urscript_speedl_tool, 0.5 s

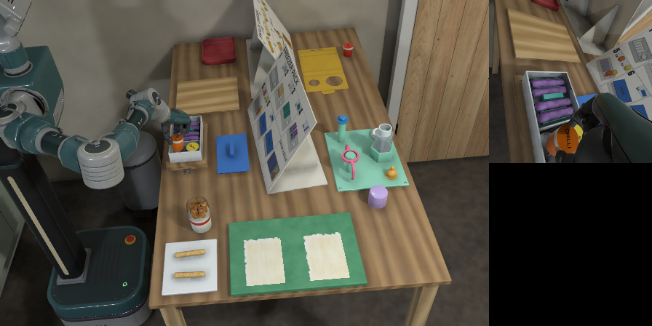R -311 1093 1228, -7 100 -7, 68 10 73, 22, tips 15 21 124, 15 72 126, 6 45 63, -10 43 56, -22 42 51. Base. Camera 1995, -6 71 71, 100 8 0

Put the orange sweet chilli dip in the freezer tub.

speedl(in_tool([0.000, 0.006, 0.060, 0.00, 0.00, 0.00]), a=5)
rq_move(236)
set_thumb([0.000, -0.004, 0.000])
set_index([0.000, 0.002, 0.000])
set_middle([0.000, 0.000, 0.000])
set_ring([0.000, 0.000, 0.000])
set_little([0.000, 0.000, 0.000])
set_base([0.000, 0.000, 0.000])
